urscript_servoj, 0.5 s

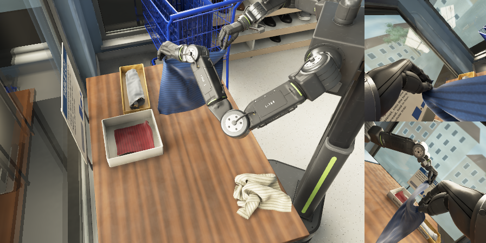R joints 69 52 -75 128 48 -35 34, 471 -18 1155, 29 41 -87, 50 71 50, 0, tips 13 32 105, 19 41 105, 4 39 106, -10 38 103, -23 40 92. L joints 48 40 -37 103 28 -53 32, 659 179 1181, 55 -13 -83, -80 20 -56, 0, tips 14 -32 106, 19 -44 106, 4 -42 107, -11 -38 102, -24 -40 92. Torso joints 841. Base. Camera 124 1065 1906, 31 -60 -74, -90 -43 -3
servoj([1.2064, 0.9121, -1.3028, 2.2374, 0.8326, -0.6121, 0.5961]) # right
rq_move(255) # right
set_thumb([0.013, 0.032, 0.105]) # right
set_index([0.019, 0.041, 0.105]) # right
set_middle([0.004, 0.039, 0.106]) # right
set_ring([-0.010, 0.038, 0.103]) # right
set_little([-0.023, 0.040, 0.092]) # right
servoj([0.8452, 0.6932, -0.6464, 1.8059, 0.4836, -0.9262, 0.5595]) # left
rq_move(255) # left
set_thumb([0.014, -0.032, 0.106]) # left
set_index([0.019, -0.044, 0.106]) # left
set_middle([0.004, -0.042, 0.107]) # left
set_ring([-0.011, -0.038, 0.102]) # left
set_little([-0.024, -0.040, 0.092]) # left
set_torso([0.841])
set_base([0.000, 0.000, 0.0000])

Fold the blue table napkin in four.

servoj([1.1851, 0.9333, -1.2740, 2.2712, 0.7819, -0.6497, 0.6545]) # right
set_thumb([0.015, 0.057, 0.094]) # right
set_index([0.016, 0.026, 0.099]) # right
set_middle([0.004, 0.032, 0.101]) # right
set_ring([-0.010, 0.039, 0.102]) # right
servoj([0.9072, 0.6118, -0.6777, 1.6961, 0.4805, -0.8953, 0.5176]) # left
set_thumb([0.015, -0.058, 0.094]) # left
set_index([0.016, -0.028, 0.099]) # left
set_middle([0.004, -0.034, 0.102]) # left
set_little([-0.023, -0.040, 0.092]) # left
set_base([0.000, 0.000, -0.0005])
